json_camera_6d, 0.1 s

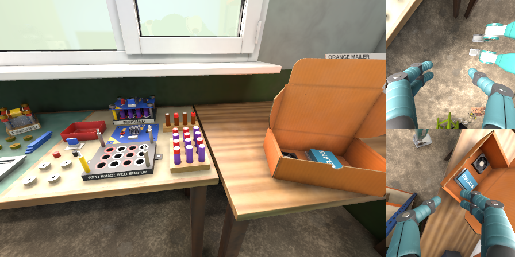R 446 14 265, -25 74 62, -53 -64 55, 36, tips 0 -27 145, 12 26 147, -12 26 147. L -248 140 93, 4 80 60, 79 34 -51, 67, tips 0 43 145, 12 -42 146, -12 -41 146. Base. Head -46 30. Camera 309, 0 -87 -50
{"right": {"position": [0.446, 0.014, 0.265], "rotation": [-0.810, 0.195, -0.553, -0.533, -0.640, 0.554], "gripper": 0.036, "thumb": [0.000, -0.027, 0.145], "index": [0.012, 0.026, 0.147], "middle": [-0.012, 0.026, 0.147]}, "left": {"position": [-0.248, 0.140, 0.093], "rotation": [0.612, -0.489, 0.622, 0.790, 0.343, -0.508], "gripper": 0.067, "thumb": [0.000, 0.043, 0.145], "index": [0.012, -0.042, 0.146], "middle": [-0.012, -0.041, 0.146]}, "base": [0.000, 0.000, 0.000], "head": [-0.800, 0.523]}

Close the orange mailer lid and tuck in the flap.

{"right": {"position": [0.433, 0.009, 0.273], "rotation": [-0.790, 0.209, -0.577, -0.560, -0.631, 0.538], "gripper": 0.037, "thumb": [0.000, -0.027, 0.145], "index": [0.012, 0.025, 0.147], "middle": [-0.012, 0.026, 0.147]}, "left": {"position": [-0.248, 0.140, 0.093], "rotation": [0.612, -0.490, 0.621, 0.790, 0.343, -0.508], "gripper": 0.068, "thumb": [0.000, 0.043, 0.145], "index": [0.012, -0.042, 0.146], "middle": [-0.012, -0.042, 0.146]}, "base": [0.000, -0.001, -0.028], "head": [-0.799, 0.523]}
